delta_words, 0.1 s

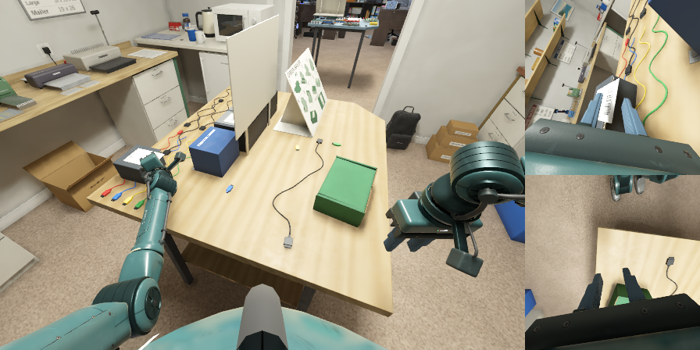R 269 389 221, 0 99 11, -100 -1 1, 36. L -369 484 588, -47 27 84, 34 94 -11, 35. Base. Head 0 43. Camera 562, 0 68 73, 100 0 0

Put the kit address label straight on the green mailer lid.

R right 0 L right 0 close 34
